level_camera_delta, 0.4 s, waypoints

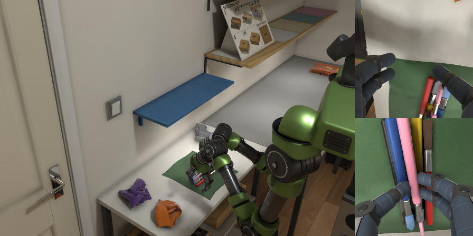R 153 1053 1353, 0 100 0, 77 0 -64, 7, tips 0 -12 145, 12 12 146, -12 13 146. L 105 1026 1194, 0 100 0, -80 0 61, 49, tips 0 34 146, 12 -33 147, -12 -33 147. Camera 1093, 1 50 87, 100 -1 0

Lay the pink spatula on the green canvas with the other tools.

R500501500500500500508t500495500i500505500m500505500 L500500501500501500501t500500500i500500500m500500500
